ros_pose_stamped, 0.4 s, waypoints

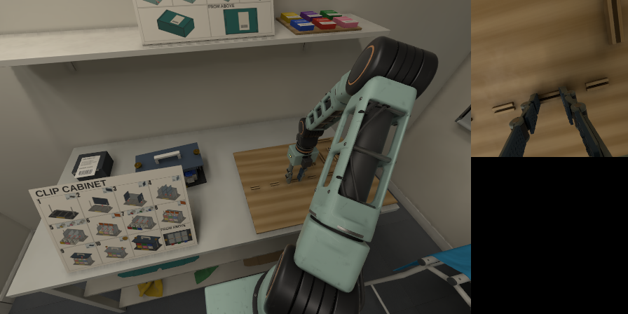R 465 -245 32, 0 -2 -100, 1 -100 2, 40. Base. Head -12 47. Camera -2 118 741, 66 -14 -73, -21 -98 0
pose: {position: {x: 0.4649, y: -0.2445, z: 0.0324}, orientation: {x: 1.000, y: 0.003, z: 0.000, w: 0.008}}
gripper: {position: 0.0395}
base: {forward: 0.0000, left: 0.0000, turn_left: 0.000}
head: {pan: -0.211, tilt: 0.824}

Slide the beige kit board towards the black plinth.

pose: {position: {x: 0.4719, y: -0.1642, z: 0.0324}, orientation: {x: 1.000, y: 0.026, z: 0.003, w: 0.002}}
gripper: {position: 0.0297}
base: {forward: 0.0000, left: -0.0002, turn_left: -0.001}
